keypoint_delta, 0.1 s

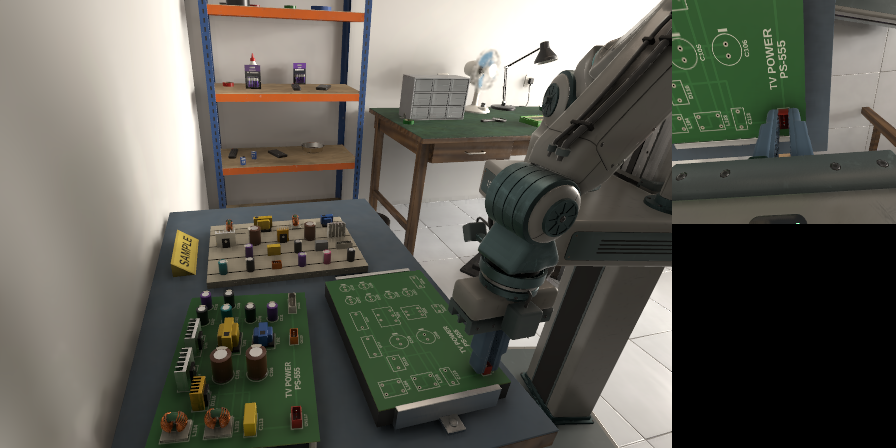R 209 377 369, 0 100 0, 96 0 27, 10. Camera 423, 2 45 89, 100 -4 0

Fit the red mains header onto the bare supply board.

R500499500485500496514500504
